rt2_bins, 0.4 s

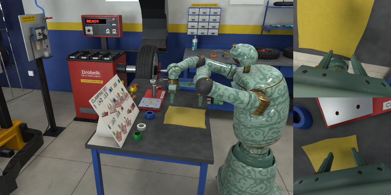R 589 13 87, 0 1 -100, -3 -100 -1, 57. L 404 22 87, 1 -1 -100, -3 -100 1, 57. Base. Camera 497 1381 723, 18 -89 -41, -98 -19 -1

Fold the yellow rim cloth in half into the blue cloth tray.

0 127 167 93 128 128 130 129 127 167 94 129 127 129 129 128 128 128
